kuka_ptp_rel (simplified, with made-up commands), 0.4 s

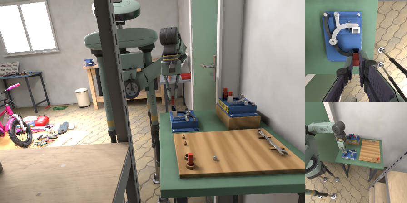R joints -119 108 54 130 52 104 -14, 420 207 951, 0 0 -100, -14 -99 0, 11. Torso joints 543. Base. Camera 1189 61 1177, -95 7 -31, 10 99 -9

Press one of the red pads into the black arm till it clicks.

PTP_REL {A1 -0.12, A2 -0.22, A3 0.10, A4 0.30, A5 0.18, A6 -0.07, A7 -0.04}
GRIP(0.0)
